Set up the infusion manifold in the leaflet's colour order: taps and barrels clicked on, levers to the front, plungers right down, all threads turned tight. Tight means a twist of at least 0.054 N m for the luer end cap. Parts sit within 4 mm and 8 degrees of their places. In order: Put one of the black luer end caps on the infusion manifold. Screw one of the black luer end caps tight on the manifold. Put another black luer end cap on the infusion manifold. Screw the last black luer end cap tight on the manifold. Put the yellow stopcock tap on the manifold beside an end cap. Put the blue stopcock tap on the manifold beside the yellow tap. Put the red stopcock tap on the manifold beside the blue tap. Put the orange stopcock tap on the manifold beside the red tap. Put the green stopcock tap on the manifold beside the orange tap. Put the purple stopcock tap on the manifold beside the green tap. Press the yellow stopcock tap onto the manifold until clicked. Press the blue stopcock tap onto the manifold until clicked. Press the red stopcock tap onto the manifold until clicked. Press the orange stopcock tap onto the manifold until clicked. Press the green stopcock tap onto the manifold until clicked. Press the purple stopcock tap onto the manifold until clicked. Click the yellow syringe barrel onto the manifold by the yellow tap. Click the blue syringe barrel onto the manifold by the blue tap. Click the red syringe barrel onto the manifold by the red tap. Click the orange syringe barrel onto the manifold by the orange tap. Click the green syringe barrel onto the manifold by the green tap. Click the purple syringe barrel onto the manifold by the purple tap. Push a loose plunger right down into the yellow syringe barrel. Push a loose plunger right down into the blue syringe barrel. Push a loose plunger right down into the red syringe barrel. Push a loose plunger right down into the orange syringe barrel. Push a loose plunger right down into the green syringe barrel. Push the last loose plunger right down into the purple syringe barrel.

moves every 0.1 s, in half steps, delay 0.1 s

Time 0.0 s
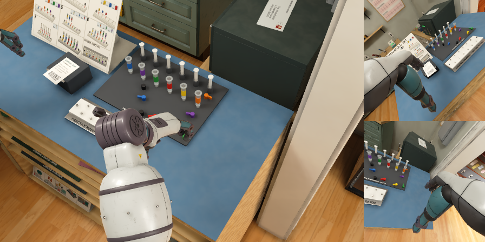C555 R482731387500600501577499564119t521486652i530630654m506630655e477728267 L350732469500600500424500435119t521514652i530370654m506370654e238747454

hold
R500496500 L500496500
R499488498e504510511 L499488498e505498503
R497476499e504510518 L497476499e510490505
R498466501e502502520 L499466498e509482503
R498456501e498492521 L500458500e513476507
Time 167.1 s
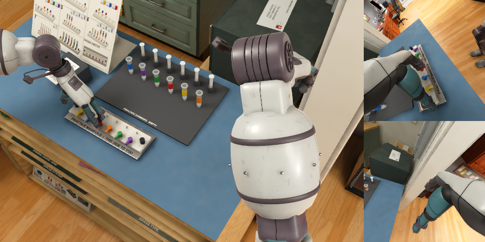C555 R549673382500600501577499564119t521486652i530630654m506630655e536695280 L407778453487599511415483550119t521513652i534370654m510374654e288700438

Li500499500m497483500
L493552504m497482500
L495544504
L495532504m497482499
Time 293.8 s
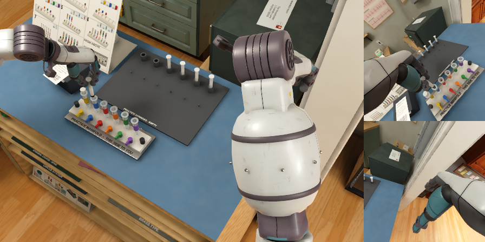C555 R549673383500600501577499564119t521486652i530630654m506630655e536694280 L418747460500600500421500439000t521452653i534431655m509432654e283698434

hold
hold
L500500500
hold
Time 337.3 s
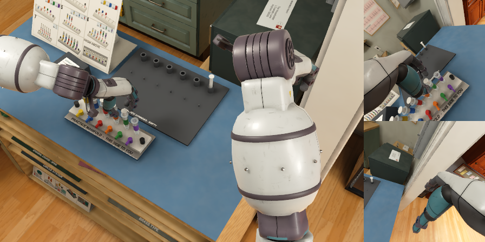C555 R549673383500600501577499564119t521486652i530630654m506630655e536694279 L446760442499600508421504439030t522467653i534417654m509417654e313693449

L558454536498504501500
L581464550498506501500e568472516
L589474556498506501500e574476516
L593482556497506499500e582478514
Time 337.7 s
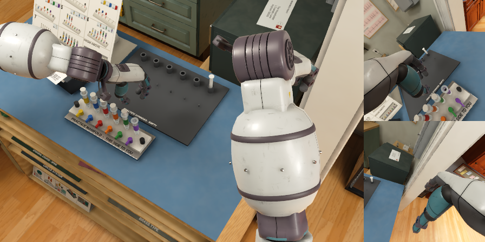C555 R549673383500600501577499564119t521486652i530630654m506630655e536694279 L458752450499600506419503442030t522467653i534417654m509417654e322689451

L594486558497506499500
L592494559497506499500
L592500559497506499500e584494507
L594504558499506498500
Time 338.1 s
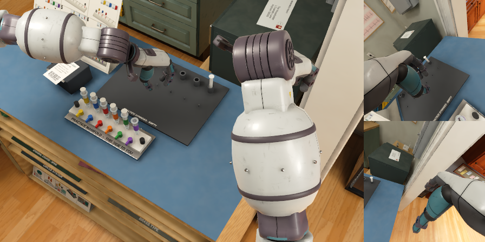C555 R549673383500600501577499564119t521486652i530630654m506630655e536694280 L477749461499600504416501445030t522467653i534417654m509417654e339686454

L594506558499506498500
L594512558499506496500e590506499
L592518559497506497500
L592522557499506498500
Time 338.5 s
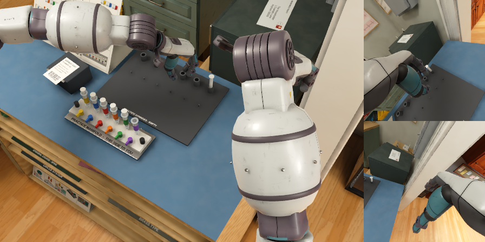C555 R549673383500600501577499564119t521486652i530630654m506630655e536694280 L496751473499600502414500449030t522467653i534417654m509417654e357686454

L589532556499506498500
L582538552499504498500e590528486
L566546544499504498500e573530485
L547546529e553526487
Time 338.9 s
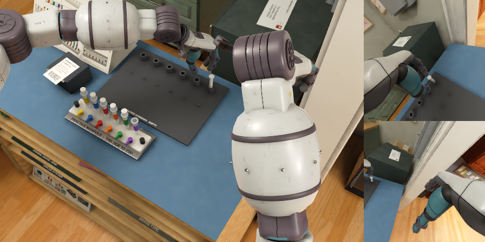C555 R549673383500600501577499564119t521486652i530630654m506630655e536694280 L514757484499600499412499452030t522467653i534417654m509417654e376690452

L524544516
L509534508
L501524502
L498516501
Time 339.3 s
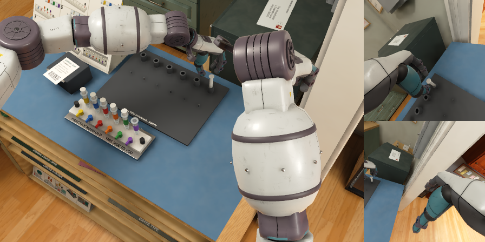C555 R549673383500600501577499564119t521486652i530630654m506630655e536694280 L519764487500600500412500453030t522467653i534417654m509417654e385695450

L498512501
hold
hold
hold
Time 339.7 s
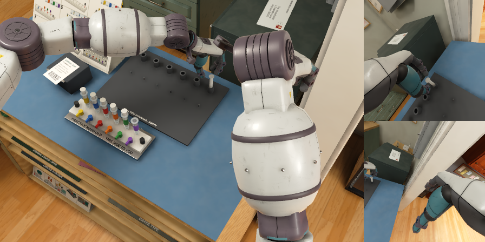C555 R549673383500600501577499564119t521486652i530630654m506630655e536694280 L518766487500600500412500453030t522467653i534417654m509417654e385696450

hold
L504508499
L508516499
L512528498500502500500
L513534500
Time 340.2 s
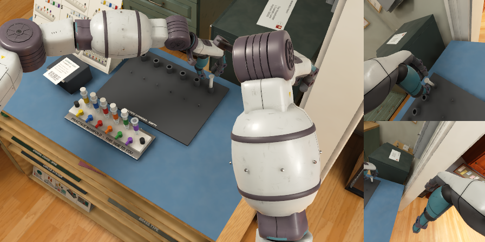C555 R549673383500600501577499564119t521486652i530630654m506630655e536694280 L519768487500600500412500453030t522467653i534417654m509417654e386697450

L508534499
L502526499
hold
hold
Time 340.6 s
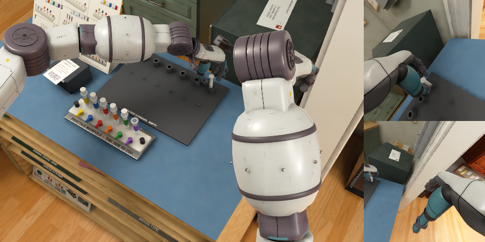C555 R549673383500600501577499564119t521486652i530630654m506630655e536694280 L521774487500600500411500454030t522467653i534417654m509417654e388701449

L500500500
Lt500497500i500503500m500503500
Lt500495500i500504500m500504500
Li500504500m500504500
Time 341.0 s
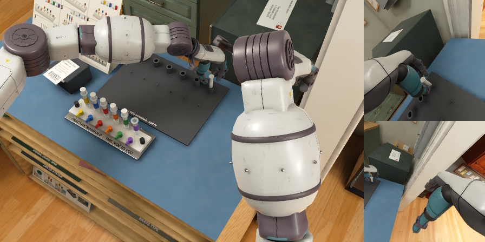C555 R549673383500600501577499564119t521486652i530630654m506630655e536694280 L521774487500600500411500454027t522465653i534418654m509418654e388701449

Lt500496500i500505500m500504500
Lt500496500i500505500m500504500
Li499505500m500504500
Lt500496500i499505500m500504500
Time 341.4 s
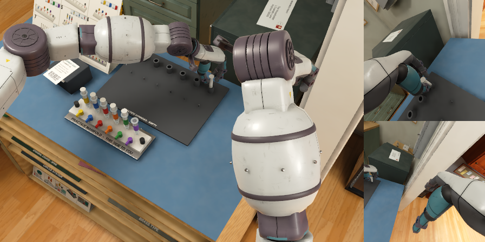C555 R549673383500600501577499564119t521486652i530630654m506630655e536694280 L521774487500600500411500454016t522460653i534424654m509423654e388701449

Lt500496500i500505500m500504500
Li500505500m500504500
Lt499496500i500505500m500504500
Lt499496500i500505500m500504500
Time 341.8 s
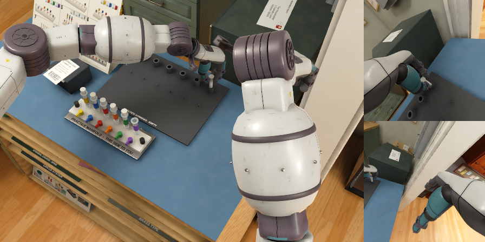C555 R549673383500600501577499564119t521486652i530630654m506630655e536694280 L521774487500600500411500454007t522456653i534430655m509428654e388701449

Lt500496500i500505500m500505500
Lt500498499i500501499m500501499
Lt501495498i499501499m500501499
Lt501491497i499503498m500502498
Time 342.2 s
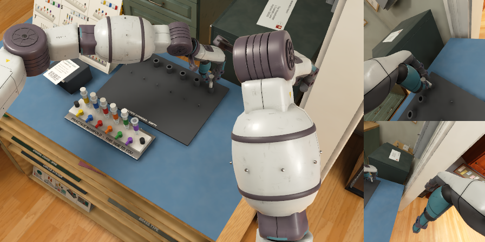C555 R549673383500600501577499564119t521486652i530630654m506630655e536694280 L521774487500600500411500454003t521455653i534433655m509430654e388701449

Lm500503498
Li499504498m500504498
Li499504499
Lt501493498
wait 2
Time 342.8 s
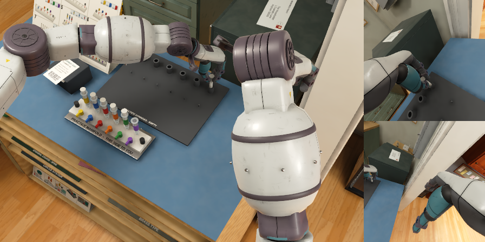C555 R549673383500600501577499564119t521486652i530630654m506630655e536694280 L521774487500600500411500454001t522453653i534433654m509430654e388701449

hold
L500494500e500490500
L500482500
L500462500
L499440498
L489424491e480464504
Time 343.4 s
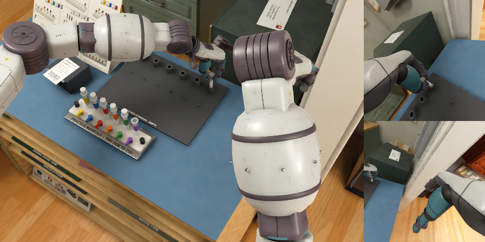C555 R549673383500600501577499564119t521486652i530630654m506630655e536695280 L521771487500600500411500454001t522453653i534433654m509430654e387699450

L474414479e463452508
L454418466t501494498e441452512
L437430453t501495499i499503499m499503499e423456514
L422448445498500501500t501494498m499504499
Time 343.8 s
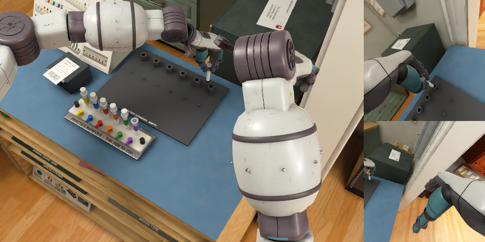C555 R549673383500600501577499564119t521486652i530630654m506630655e536694280 L516755483501600501411501454001t522453653i534433654m509430654e380690451

L415458439t500493498i499503499
L412472436e411482509
L414476433t500492498i499504499e409484506
L414482433e413488503
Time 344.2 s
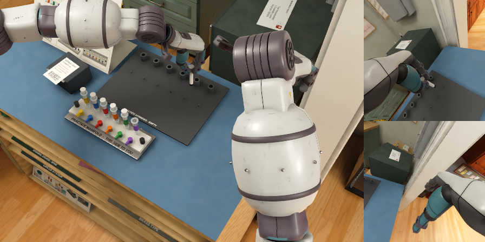C555 R549673383500600501577499564119t521486652i530630654m506630655e536694280 L500746471501600501412501453000t522452653i533433654m508431654e362685454

L411488432e412498501
L409492432e415500498
L409496432e417502495
L409500432e420504492
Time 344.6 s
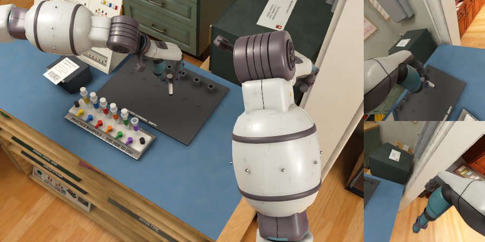C555 R549673383500600501577499564119t521486652i530630654m506630655e536694280 L482743457501600501412501453000t522452653i533433655m508430654e344684454

L411504432e417508491
L416504434e425510488
L422510441e433512488
L439512454
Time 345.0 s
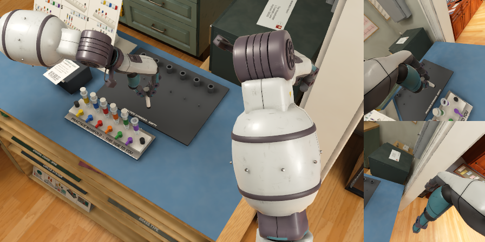C555 R549673383500600501577499564119t521486652i530630654m506630655e536695280 L465743444501600501412501453000t522452653i533433655m508430654e327685452

L459516469
L477520482
L492518494t500495499i500503499m500503499
L499514498
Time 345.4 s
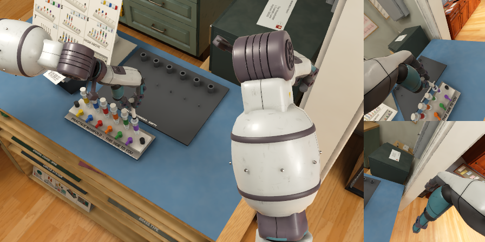C555 R549673383500600501577499564119t521486652i530630654m506630655e536694279 L455745437501600500411501453000t522452653i533433655m508430654e319687450

L500510500
L500506500t500495498
L500502500
hold
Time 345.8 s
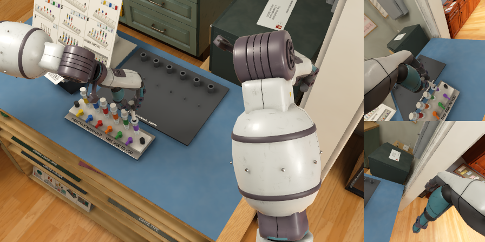C555 R549673383500600501577499564119t521486652i530630654m506630655e536694280 L455748436500600500411500454000t522452653i534433655m509430655e319688450

hold
Lt500494498
L500502500504500499500i499503499m500504498
L499502498506500500500t501493498
L499504496508500499500
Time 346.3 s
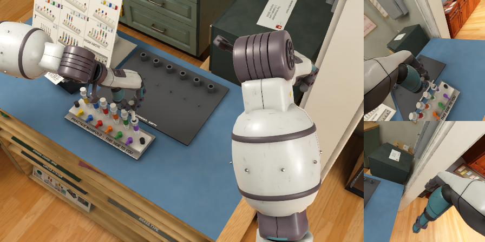C555 R549673383500600501577499564119t521486652i530630654m506630655e536694280 L455748437501600501411501454000t522452653i534434655m509430654e319688450

L501502497509500501500
L501504497509500501500
L501502497508500499500
L499504498508500499500
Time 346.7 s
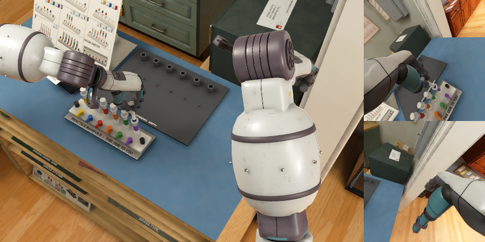C555 R549673383500600501577499564119t521486652i530630654m506630655e536694280 L455748436500600506411503454000t522452653i534434655m509431654e320688451

L499508498
L499512498504500501500
L500514500
L500514500
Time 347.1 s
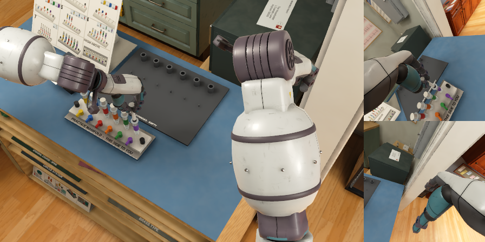C555 R549673383500600501577499564119t521486652i530630654m506630655e536694280 L455750436500599511411505454000t522452653i534434655m509431654e321689451

L500510500
hold
hold
L500510500
